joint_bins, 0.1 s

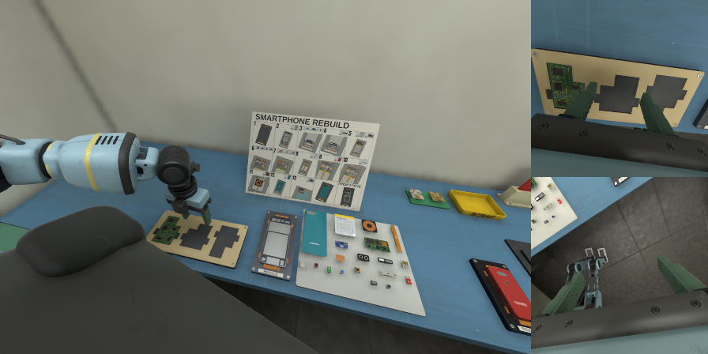R joints 21 117 14 124 120 -86 36, 335 -384 1142, 0 0 -100, 0 -100 0, 110. L joints 112 81 -112 124 79 -73 55, 357 390 887, 0 0 -100, 18 -98 0, 66. Torso joints 458. Base. Head 29 43. Camera 154 40 1380, 64 35 -68, 48 -88 0

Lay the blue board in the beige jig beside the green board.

127 128 128 128 128 128 128 255 128 128 128 128 128 128 128 153 128 133 119 124 128 128
